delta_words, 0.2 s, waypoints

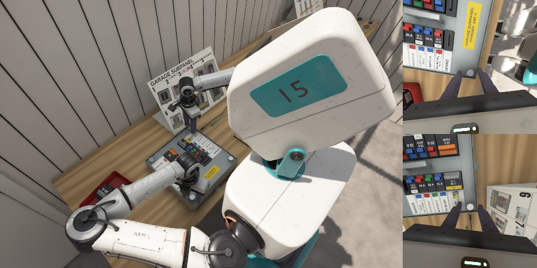R -67 860 692, 0 100 0, -54 0 84, 50. L -50 860 339, 0 100 -1, 91 0 -42, 50. Base. Camera 946, -1 80 60, 100 1 0

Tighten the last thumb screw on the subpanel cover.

R up 8 ccw 6 L up 6 ccw 7 B500500500
